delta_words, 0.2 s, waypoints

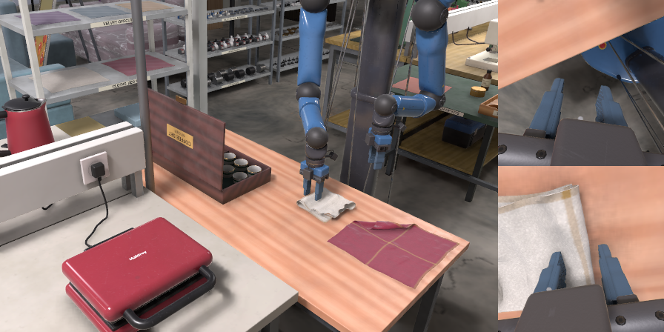R 263 905 1459, 3 100 -3, -71 4 70, 41. L 487 795 1508, 0 100 0, -17 1 99, 40. Base. Camera 927, 2 48 88, 100 -3 0

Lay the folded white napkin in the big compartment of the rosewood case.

R down 9 close 1 L right 0 tipaway 0 B500500500
